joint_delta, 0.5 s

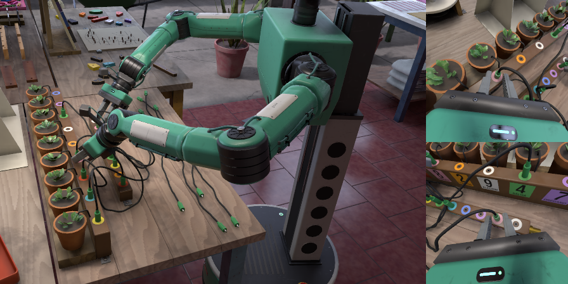R joints 80 30 -94 96 -123 41 33, 690 0 60, 49 50 -71, 71 -70 0, 26. L joints 90 57 -104 104 -121 36 39, 705 261 98, 65 -30 -69, -42 -91 0, 26. Torso joints 591. Camera 465 1272 803, -11 -84 -54, -99 8 8

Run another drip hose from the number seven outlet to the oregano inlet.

R592547492576623601383497 L580546508558633625393496 T503
